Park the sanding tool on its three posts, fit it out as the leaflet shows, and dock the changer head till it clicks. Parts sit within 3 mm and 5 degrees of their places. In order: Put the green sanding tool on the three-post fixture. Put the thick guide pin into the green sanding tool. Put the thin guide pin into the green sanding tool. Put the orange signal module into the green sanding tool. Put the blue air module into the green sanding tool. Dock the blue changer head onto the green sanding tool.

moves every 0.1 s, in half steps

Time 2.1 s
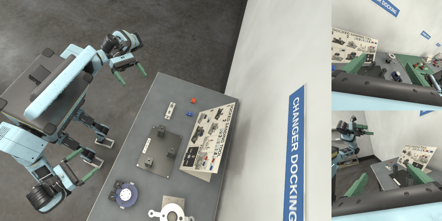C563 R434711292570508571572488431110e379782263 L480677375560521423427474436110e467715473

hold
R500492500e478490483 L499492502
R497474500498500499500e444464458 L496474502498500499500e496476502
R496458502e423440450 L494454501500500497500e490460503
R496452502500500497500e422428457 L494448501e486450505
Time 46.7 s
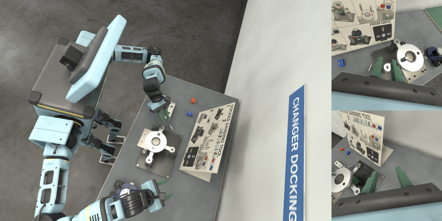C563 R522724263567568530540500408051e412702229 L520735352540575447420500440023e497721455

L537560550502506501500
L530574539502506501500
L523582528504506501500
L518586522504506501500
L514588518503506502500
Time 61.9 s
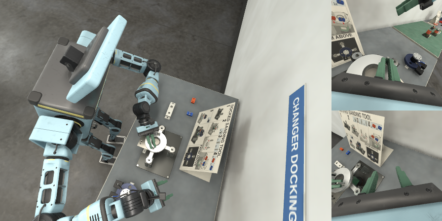C563 R522724263567568530540500408051e412702229 L505745315534545418408499461010e496731436

hold
hold
hold
L500496503502500501500
L497480513504498501500
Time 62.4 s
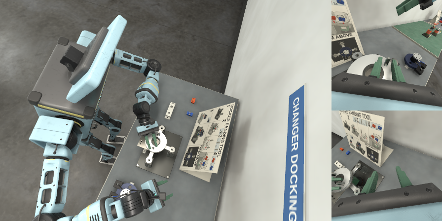C563 R522724263567568530540500408051e412702229 L505745315534546418408499461026e497731436

L498464529
L512454550503496502500
L535456568505494504534e510450561
L559470574508496503500e506448571
L575486574510498503500
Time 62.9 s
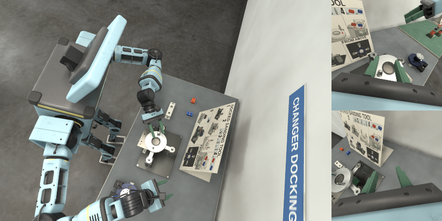C563 R522724263567568530540500408051e412702229 L514735332536551422410499457050e499721448

L581494571510498503500
L583496570509496505500
L583502572509496505500
L581506576510494503500
L578512576510492503500e488478544
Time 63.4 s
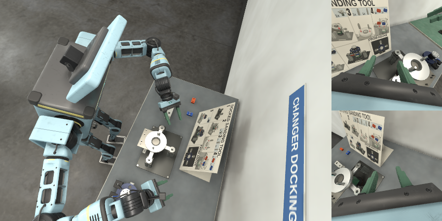C563 R522724263567568530540500408051e412702229 L534735350537558428411500454060e496713464

L575518576510490503500e486484540
L571528581510486503500e486496535
L566536585509482505500e484502536
L560546585509478505500e483508535
L555548586508476503500e481510534
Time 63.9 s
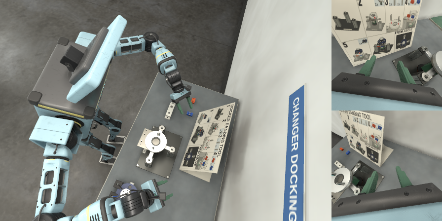C563 R522724263567568530540500408051e412702229 L554744375545566440420501440060e492712474

L546552587506472505500
L539560589507468508500
L534560590505466507500
L529562589505464507500
L525564588505462507500
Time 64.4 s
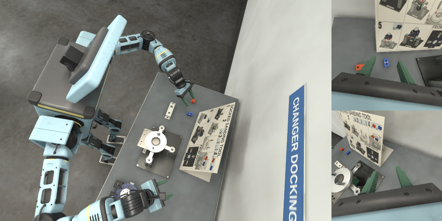C563 R522724263567568530540500408051e412702229 L563760399557572460442500419060e487717482

L523562587504464508500e484514520
L521558580504468508500e488508516
L521552570505472507500
L517542554503478505500
L512530537502486504500
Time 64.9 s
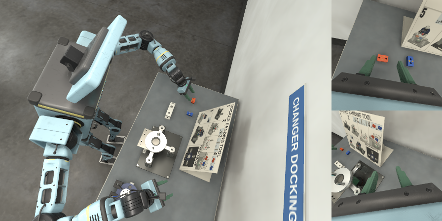C563 R522724263567568529540500408051e412702229 L568774418560576477464500407060e483721486

L508514519502492501500
hold
hold
hold
hold
L504512498
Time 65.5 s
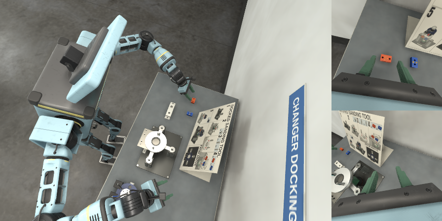C563 R522724263567568529540500408051e412702229 L569775419561577479467501406060e483722486

L512526497
L519544495500498500500
L522550494
L517542495500498500500
L512526497500498500460
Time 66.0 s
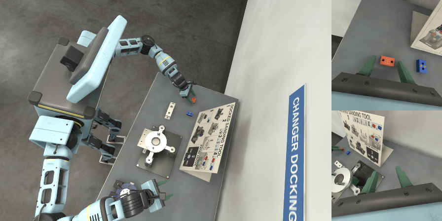C563 R522724263567568529540500408051e412702229 L573785418561577480468501405060e485727481

L505514497500500500460
L501506498500500500460
L502502501500500500460
hold
hold
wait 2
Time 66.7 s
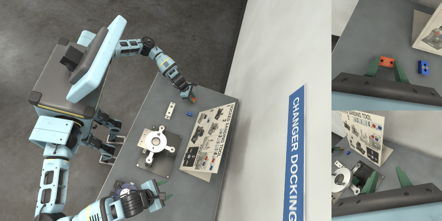C563 R522724263567568530540500408051e412702229 L574787418561577480468501405039e485728480

L500478500
L495452496
L474432475e503468510
L450434453
L437438438
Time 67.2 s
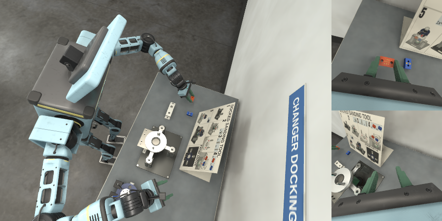C563 R522724263567568530540500408051e412702229 L567773411561577480468500405039e485722482

L432448434
L433448433
L431450433
L431450433e522482472
L431450433e526480464
